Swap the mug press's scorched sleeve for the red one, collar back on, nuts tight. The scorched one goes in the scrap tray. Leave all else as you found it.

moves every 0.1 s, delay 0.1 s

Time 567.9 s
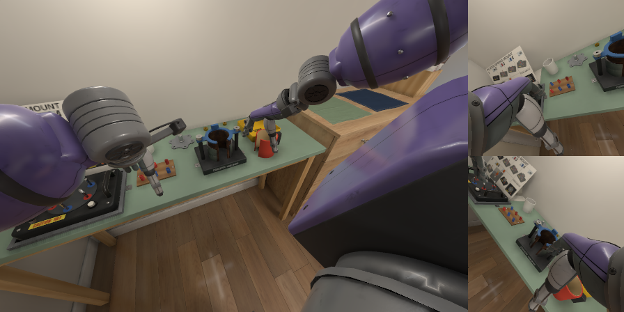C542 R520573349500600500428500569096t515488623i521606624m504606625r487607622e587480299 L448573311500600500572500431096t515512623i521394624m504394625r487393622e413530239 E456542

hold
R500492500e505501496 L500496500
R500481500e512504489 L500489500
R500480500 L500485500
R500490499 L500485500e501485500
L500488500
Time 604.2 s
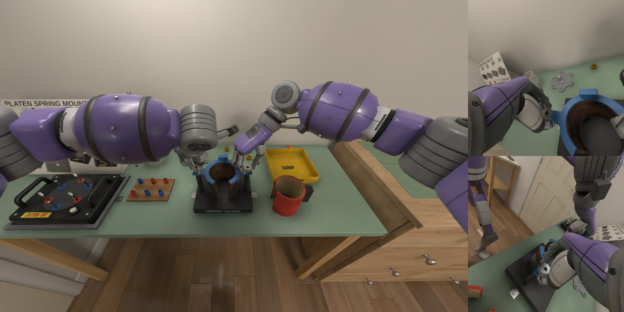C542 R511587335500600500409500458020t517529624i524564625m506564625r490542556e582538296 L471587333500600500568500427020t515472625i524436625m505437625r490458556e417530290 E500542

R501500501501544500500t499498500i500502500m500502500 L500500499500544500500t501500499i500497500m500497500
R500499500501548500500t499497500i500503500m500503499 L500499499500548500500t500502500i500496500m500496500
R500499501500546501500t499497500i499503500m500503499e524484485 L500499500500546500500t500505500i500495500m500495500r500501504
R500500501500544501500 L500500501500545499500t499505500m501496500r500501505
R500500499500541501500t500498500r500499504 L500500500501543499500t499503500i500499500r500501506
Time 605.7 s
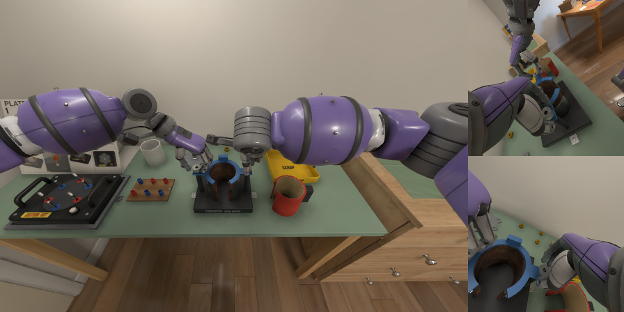C542 R511587335499600500544500590028t515525625i524568625m506568625r490540566e575533299 L471587333500600500401500513030t515476624i524431625m506431625r490460566e404537281 E500542

R499500499499539499500t500501500i500496500m500495500e465483510 L501499500500539499500i500504500m500505500
R500499500500517499500i500496500m500496500 L501499500500517500500t500497500i500504500m500504500
Rt501507498i500499500m500498499 Lt500497500i500504500
Rt502521494i499493498m500492497r500500498 Lt500499500i500502500
Rt503528490i498490496m499489495r500500497 Lt502478493i498509497m500511495r500500498
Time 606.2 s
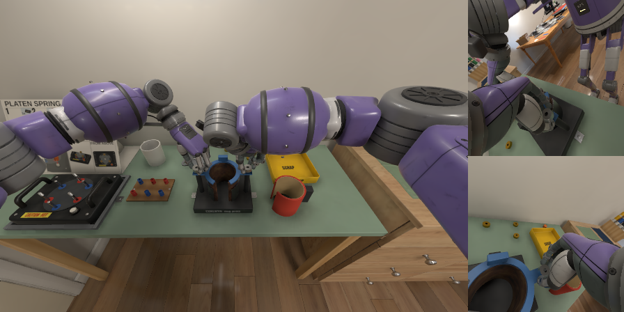C542 R511587335500600500572500569019t515529624i524563625m506563625r490540566e566529302 L471587333500600500412500547020t515472624i524437625m506437626r490460566e412537287 E500542

R501500501500484500500t502523493i499492497m500491496e511485497 L499501500500483500500t504463483i497516493m499519490r500500497
R501500501500461500500t503524492i499491497m500490496r500500497e530479491 L500501500500460501500t505462482i497517493m499519490
R501500501500449500500t503527490i499490497m500490496r500500497 L500500500500449501500t504466484i498516494r500500497
R501500501500447500500t503528489m499489495 L500500501500448500500t503468486i498515494m499518491r500500497
R501500501500450500500r500500497 L499500501501450499500t502472488i499513495m499516493
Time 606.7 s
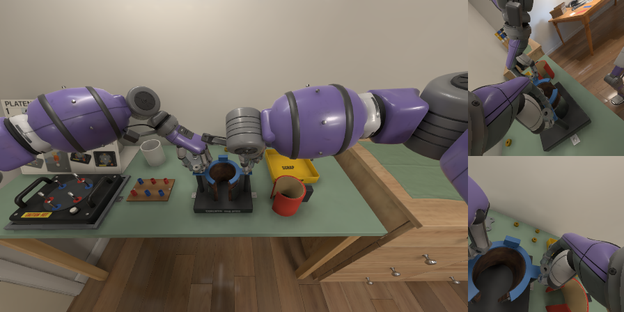C541 R511587335500600499516500599016t516531624i524563625m506561624r490540561e580524297 L471587334499600500401499484016t516469623i523439624m507437625r490460562e400535277 E500542

R501500501500453500500t502525491i498490497m500491496 L499500500501453499500t502476491i498510497m499514495r500500497
R501500502500456500500t500522492i498491497r500501497 L499500500500457500500t501482494i499507498m499511496
R501500502500458501500t499520493m500492497e523498485 L499501500500458500500t501486496i499506499m499510496r500499497
R501500501500457501500t499519493i499492497m500493497r500501498 L499501500500458500500t500489497i499505499m499509497
R501500501500458500500t498518494i499492498r500501498 L499501500500459500500t500490498m499508497r500499498
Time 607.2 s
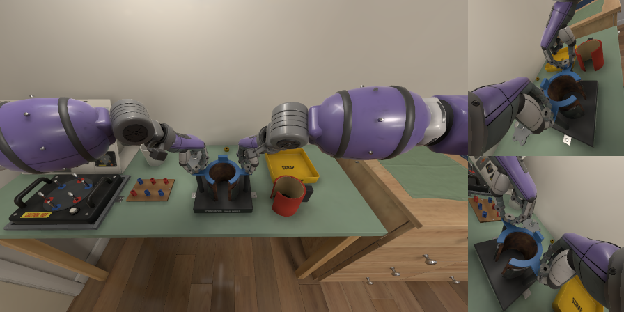C542 R511587335501600499438501579016t517531624i524563625m506562624r490541557e595524290 L471587333500600500444500417017t516469624i524438625m507436626r490459558e395532272 E500542

R501500501500460500500i499492498m500493497 L499501501500460500500t500491498i499505498r500499498
R500500501500461501500t498519494i498491498m500492497r499501499 L499501500500461500500t500490497m500509496
R500500502500460501500t498520493i498490497m500491496e496521504 L499501500500460501500r500499499e520501520
R500500502500456501500t498519493e489535508 L499501500500456501500
R500500501500452501500t498516495i499492497m500493497e479536513 L499501500500452501500t500488496i499506498
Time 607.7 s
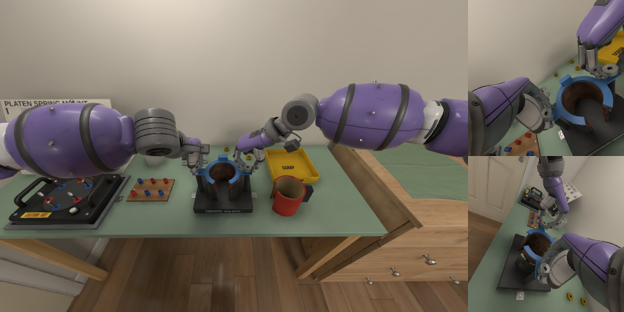C542 R511587335501600500401501517016t516532624i524564625m506562624r489543556e594532291 L471587334500600500515500401017t516470624i524438625m507437625r490457556e404533281 E500542

R500500501500448501500t499507498i499497499m500497499 L499501500499448501500t500495499i499502500m499504499
R500500501500448501500t500499500i500501500m499500500 L499500499499449501500t499500500i500499500m500499500e543501526
R500500501500480501500i500501500m500501500 L499500499500481501500t500501500i500498500m500498500
R500500500500524500500t500498500i500501500m500501500 L499500500500525500500t500501500i500498500m500498500
R500500499501547499500t500498500i500502500m500502500e535491481 L499500499500547500500t500502500i500497500m500497500e463493477
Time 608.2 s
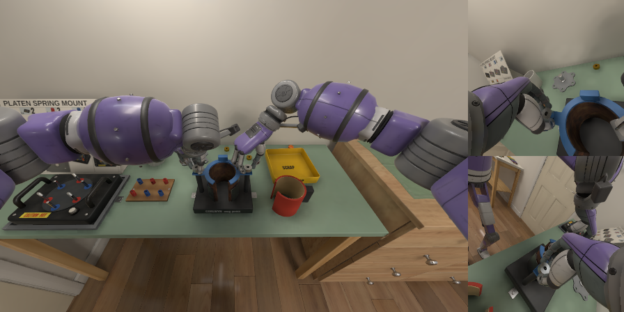C542 R511587335501600500404501473020t516530624i525567625m506564625r489543556e586538294 L471587333500600499556499417022t516472624i524436625m507435625r490457556e413533288 E500542

R499499499501550500500t500495500i499504500m500504500 L499500499501551500500t499503500i500496500m500496500
R499499500500546501500t500495500m501505500r501498505 L500499500500547499500t499503500
R500500500500544501500t499496500i500502500r501499505 L501500500500545499500t500502500i500498500m500498500e471497475
R500500500500543501500r500499505 L501499500501544499500m500498500r500501502
R500499499500543501500r500499506 L500499500501544499500t500501500i500499500r500501505
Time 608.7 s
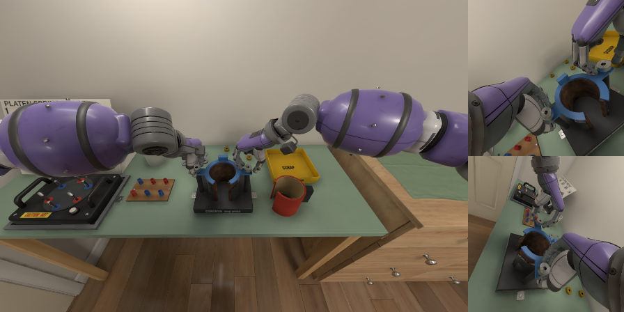C542 R511587335501600500417501556031t516524624i524570625m506570625r490541561e597532288 L471587333499600499474499403029t516475624i524432625m507431625r490458556e398531275 E500542

R499499500500542501500 L499499500500543499500i500499500r500503506
R499500501500542500500 L499499501500543499500i500499500r500502506
R500500502500542500500r500500502 L500498502501542499500r500501505
R500500501501542500500r500500501 L501498502501542499500r500500504
R499500500500545500500 L501499501501545499500i500499500
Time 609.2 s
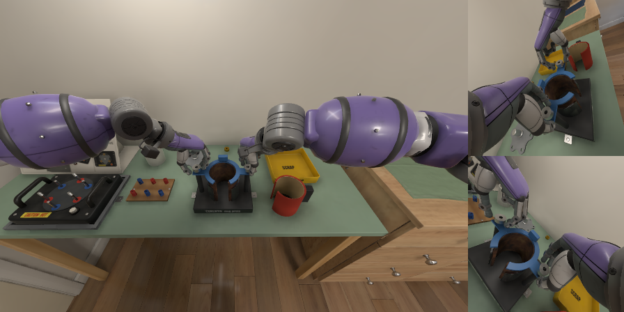C542 R511587335500600500479500598031t515524624i524570625m507570625r490540566e590533293 L471587333499600500413499450030t516476624i524431625m507430625r490460565e396532273 E500542

R499500501500548500500e461501520 L500500500500548499500e519520517
R500500501500553500500t500503500i499496500m500496500 L500500500500553500500t499497500i500503500m500504500
R500501500499556499500t500504500m500495500e452495518 L500501500500556500500t499496500m500505500
R500502499499550499500i500495500e456490514 L501500500500550500500t500496500m500505500
R500499500500528499500t500501500i500495500m500495500 L501500499500528500500t500496500i500504500m500505500
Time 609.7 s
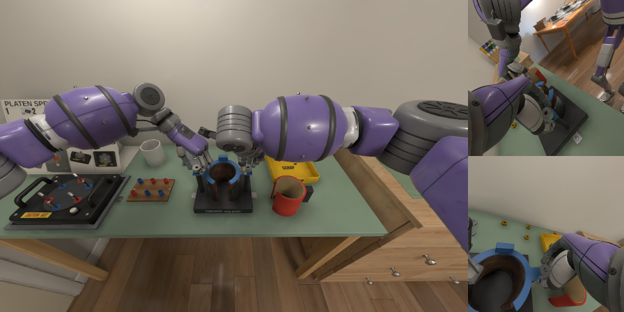C542 R511587335500600500566500575025t515526624i523566625m506566625r490540566e568532301 L471587333500600500408500539024t515473624i524434625m507434625r490460566e410539285 E500542

Ri500499500m500499500 L500499499500510500500t500496500
R500500499499502500500t502517495i499494498m499493497r500500498 Lt500501500i500504500
R500500500500494500500t504534486i498486494m499487493r500500497 L500500500500493501500t501487496i499504499m499507497
R500500501500472500500t506544478i497480492m499481490e523492494 L500501501500472501500t504469487i498512495m499515492r500500497
R501499501500453500500t505542478r500500497 L499500501501453501500t505460481i497517493m499520490
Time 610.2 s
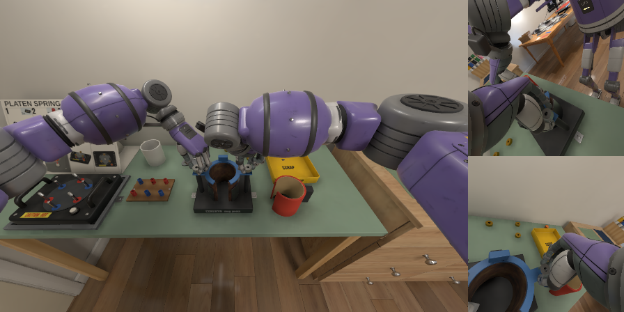C542 R511587335500600500559501581016t516530623i523561624m506561623r490540563e570531301 L471587333500600500405500531017t515470624i524437625m506437625r490460565e409539284 E500542

R501499501500447500500t505543478i497481493m499481491r500500497 L500500500501447500500t504467486i497515494m499516492r500500497
R501499501500448500500t503539480i498482493m499482492e544494481 L500500500500447499500i497516494m498518491r500500497e469489474
R501499501500451500500t502536484i498484494m499484493r500500497 L500499499500451499500t504469487i497515495m498517492
R502499501500454500500t501530487i499487495m500488494 L500499500500455500500t503473489i498513496m500514494r500500497
R501500501500454501500t500523492i498491497m498491496r500501497e529497482 L500500500500456500500t502479492i498511497m501512495r500499497
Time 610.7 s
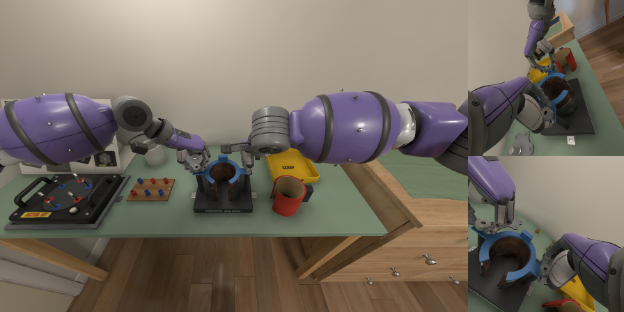C542 R511587335501600499473501596016t517530624i523561624m507562624r490540559e591528293 L471587333499600500417499444016t515468624i524437625m506437625r490460560e395534272 E500542

R501500501500455501500t499517494i499494498m499493497 L500500500500456500500t501481494i498508498m500511496
R501500501500456500500t498514496i499496499m499495498r500501498 L500500500500456500500t501485495i498507498m500509496r500499497
R501500501500457500500t498513496r500501498 L500500501500457499500t501487496i498506498m500509497r500499498
R501500501500459501500t498516495i499493498m500493497r500501499 L500500501500458500500t500489497m500508497
R501500502500460501500t499522493i499490497m500490496r500501499 L500500501500459500500r500499499
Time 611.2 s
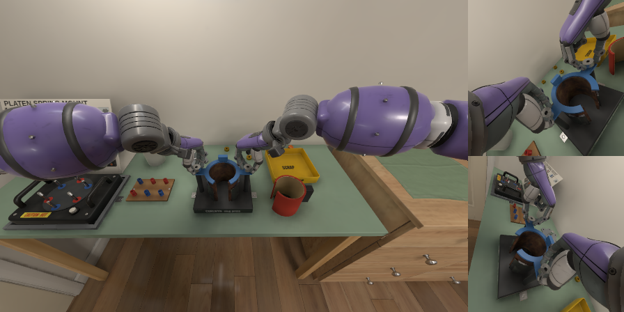C542 R511587335502600499412502548018t516530624i523563625m506563624r490542556e597528289 L471586333500600500482500402017t516469624i524436625m506437625r490458557e398534276 E500542

R501500502500455501500t500524491i499489496m500489495r500501499e488525508 L500500501500455500500t500486495i498508497m500509496r500498499
R501500502500452501500t500523492i498488496m500488495 L499500500500453500500t500485495r500499499
R501500502500448501500t499510497i499495498m500494498r500500501 L499500500500448501500t500493498i499504499m500504498
R500500501500447501500t500499500i499500500m499500500r500499501 L499500500499447501500t500500501i500499500m500499500r500501501e543495527
R500500501500476501500t500498500i500501500m499501500 L500500500500477501500t500501500i500498500m500498500e520479513
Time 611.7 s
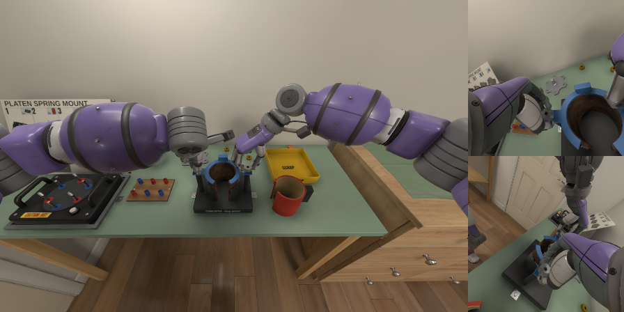C542 R511587335501600500407500462018t517530624i524563625m506563625r490542556e583538296 L471587333501600499566499425019t515471624i523436625m507437625r490457556e416536290 E500542

R500500501500521500500t500498500i500502500m500502500 L499500500501522501500t501501500i500498500m500498500
R501500500501546499500t499498500i500502500m500503500 L499500499500546500500t501501499i500497500m500497500
R500499500501549500500t499496500i500503500m500503500 L499500499500549500500t500503499i500496500m500496500
R500499501501547501500i499503500m500503500e524484485 L500500500500548500500t500504500i500496500m500495500r500501504
R500500500500544501500t500498500m500502500 L500500500500546499500r500502506
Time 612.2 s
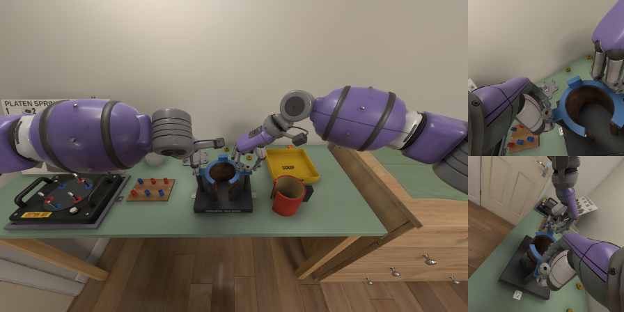C542 R511587335502600500403502525027t516526624i524568625m506568625r490542556e595534290 L471587333499600499507500400028t515474624i523432625m507432625r490458557e403531280 E500542

R500499499500542501500t499499500r500499504 L500499500500543499500i500499501r500502506
R499500499500542501500i500501500m500501500r500499505 L500500500500542499500r500501505
R499500501500542501500t499499500r500499506 L500500500500543499500r500500504e488496487
R500500501500542501500r500499506 L499500500500543499500
R500499501500543500500 L499499501501542499500
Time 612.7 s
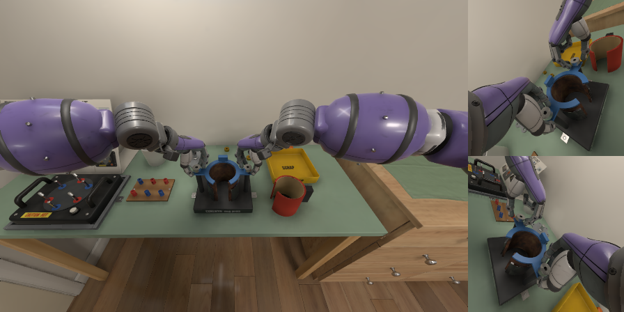C542 R511587335501600499447501585030t515524624i523569625m506569625r490540563e595531290 L471587333499600499435499424031t515476624i523430626m507430625r490460565e395530272 E500542

R499499501500543500500r500500503 L500499501501542499500
R499500501500543500500 L500499501500543500500
R500501500500547500500 L500500501500547500500e517517517
R500501500500552500500t500501500i500498500m500498500 L501500500500553499500t500498500i500504500m500503500
R500501500499555499500t500504500i500496500m500496500e451498519 L500501499500555499500t500495500i500506500m500505500
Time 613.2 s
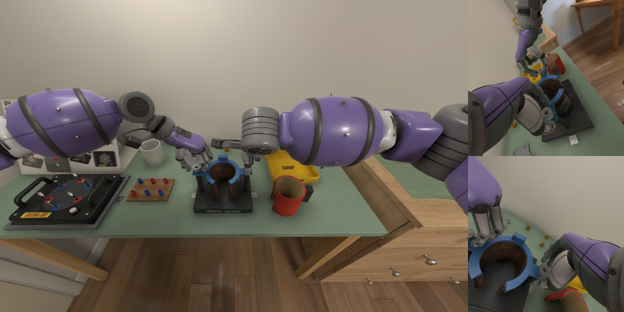C542 R511586335499600500529500596030t515524624i523569625m506569625r490540566e579534298 L471587333499600500400499498030t515476624i523431626m507430625r490460566e402536279 E500542

R500500500499553499500e453488515 L501499500500552500500i500506500
R500499500500533499500i500496500m500496500 L501499500500533500500t500496500i500504500m500505500
R500500499500513499500t500498500i500496500m500496500 L501500500500513500500t500496500m500504500
Rt501512497i500495498m500496498r500500499 Lt500493499i500505499m499503499
R500500500500496500500t503530489i498487495m500488494r500500497 L499500500500496501500t501480493i499510496m499508496r500500497
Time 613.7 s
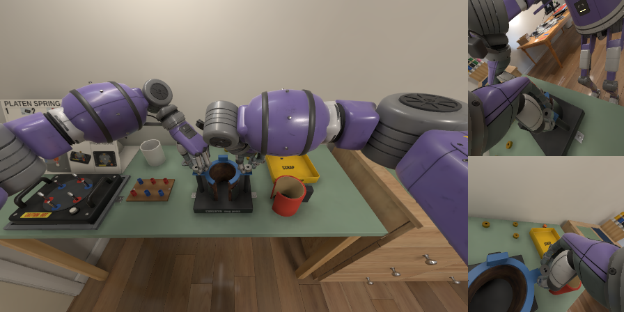C542 R511587335500600500573500569021t515527624i523563625m506563625r490540566e566531302 L471587333501600500412501547020t516472625i524438626m507436625r490460566e412538287 E500542

R500500501500476500500t506546476i497478490m499480489e520492495 L499501500500476501500t502475490i498513495m499510495
R501500501500456500500t507546474i497476490m499479489r500500497 L500501500500456501500t502479492i498510496m500509496r500500497
R501499501500448500500r500500497 L500500500500448500500t502479493i498511497m500511496r500500497
R502499501500447500500t504541478i495482492m502483492e546493481 L500500501500447500500t503477492i498513496m500513495e469489474
R501499502500450500500t503536483i491490496m500486494r500500497 L500500501501450500500t503476491r500500497
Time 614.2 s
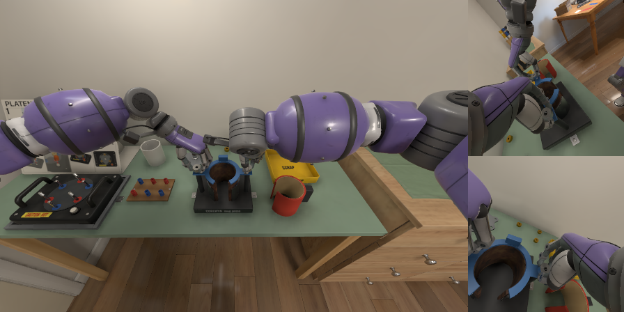C541 R511587335500600499509501600012t517532623i530557623m506560623r490540561e583528297 L471587334499600500403499477016t515469624i524439625m507436625r490460561e399535276 E500542

R500499502500455500500t502529488i491492497m500489495r500501497 L499500500501456500500t503478492i498512496m499512495r500499497
R501500502500456501500t500521493i495493498m501492497e529498482 L499500500500457500500t502481494i498510497m499510497
R501500502500456501500t499512496i496496498m501496498r500501497 L499501500500457500500t502484495i498509497m499509497r500499497e498499497
R501500501500456500500t498507498i498497499m501498499 L499501500500457500500t502485496m499508497
R501500501500457500500t497503499i498499499m501500500r500501498 L499500501500456500500t502488497i498507498m499507498r500499498
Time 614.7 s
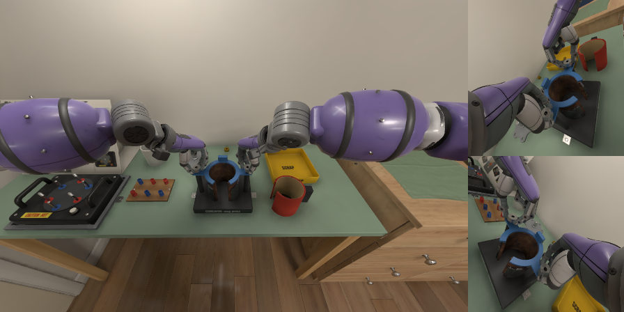C542 R511587335501600499434502575016t517531624i524563625m506562624r490542557e596527289 L471587333500600499448499414017t515469624i524439625m506436625r490459557e395533272 E500542

R501500502500458501500t498506499i498495499m501497499 L499500501501457500500t502490497
R501500502500459501500t499514496i498491498m500493498r500501500 L499500500501459501500t501491497i498506498r500499499e519500519
R500500501501457501500t500524491i498486495m500489495e492523506 L499501500500457501500t501492498i499506498m500506498r500499499
R500500501500454501500t500525490i497485494m500488495 L499501500499454500500t500491498
R500500501500449501500t500514496i498492498m500494498 L499501500500449500500t500495499i499504499m500503499
